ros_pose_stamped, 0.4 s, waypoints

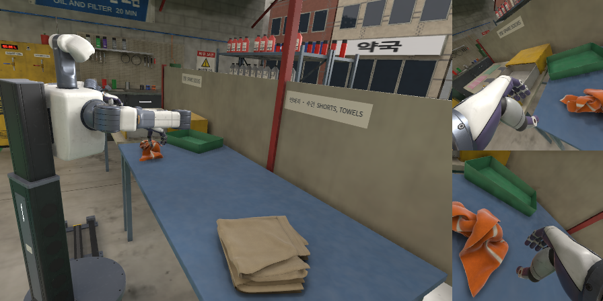R 537 -12 115, 9 -3 -100, 94 -32 10, 52, tips 15 13 124, 21 80 125, 4 81 125, -13 81 122, -28 83 109. L 529 318 260, 30 -18 -94, -94 -25 -25, 50, tips 15 -14 124, 21 -79 125, 4 -79 126, -13 -80 121, -28 -82 109. Base. Camera -559 -1101 580, 83 46 -30, 51 -86 8
right_pose: {position: {x: 0.5373, y: -0.0120, z: 0.1151}, orientation: {x: 0.812, y: 0.582, z: 0.029, w: 0.038}}
right_gripper: {position: 0.0519}
right_thumb: {thumb_x: 0.0152, thumb_y: 0.0134, thumb_z: 0.1243}
right_index: {index_x: 0.0213, index_y: 0.0797, index_z: 0.1251}
right_middle: {middle_x: 0.0039, middle_y: 0.0808, middle_z: 0.1250}
right_ring: {ring_x: -0.0125, ring_y: 0.0806, ring_z: 0.1218}
right_little: {little_x: -0.0278, little_y: 0.0829, little_z: 0.1092}
left_pose: {position: {x: 0.5289, y: 0.3177, z: 0.2596}, orientation: {x: -0.770, y: 0.614, z: -0.174, w: 0.022}}
left_gripper: {position: 0.0499}
left_thumb: {thumb_x: 0.0151, thumb_y: -0.0144, thumb_z: 0.1244}
left_index: {index_x: 0.0206, index_y: -0.0792, index_z: 0.1253}
left_middle: {middle_x: 0.0036, middle_y: -0.0793, middle_z: 0.1257}
left_ring: {ring_x: -0.0128, ring_y: -0.0799, ring_z: 0.1211}
left_little: {little_x: -0.0276, little_y: -0.0821, little_z: 0.1088}
base: {forward: 0.0000, left: 0.0000, turn_left: 0.000}

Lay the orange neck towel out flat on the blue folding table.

right_pose: {position: {x: 0.5008, y: 0.0568, z: 0.0528}, orientation: {x: 0.817, y: 0.575, z: 0.032, w: 0.042}}
right_gripper: {position: 0.0522}
right_thumb: {thumb_x: 0.0154, thumb_y: 0.0130, thumb_z: 0.1243}
right_index: {index_x: 0.0213, index_y: 0.0799, index_z: 0.1251}
right_middle: {middle_x: 0.0039, middle_y: 0.0809, middle_z: 0.1249}
right_ring: {ring_x: -0.0125, ring_y: 0.0808, ring_z: 0.1218}
right_little: {little_x: -0.0278, little_y: 0.0831, little_z: 0.1092}
left_pose: {position: {x: 0.5296, y: 0.3210, z: 0.2619}, orientation: {x: -0.769, y: 0.614, z: -0.180, w: 0.024}}
left_gripper: {position: 0.0502}
left_thumb: {thumb_x: 0.0153, thumb_y: -0.0147, thumb_z: 0.1244}
left_index: {index_x: 0.0206, index_y: -0.0794, index_z: 0.1260}
left_middle: {middle_x: 0.0036, middle_y: -0.0793, middle_z: 0.1256}
left_ring: {ring_x: -0.0128, ring_y: -0.0801, ring_z: 0.1212}
left_little: {little_x: -0.0275, little_y: -0.0822, little_z: 0.1087}
base: {forward: -0.0001, left: -0.0001, turn_left: 0.000}
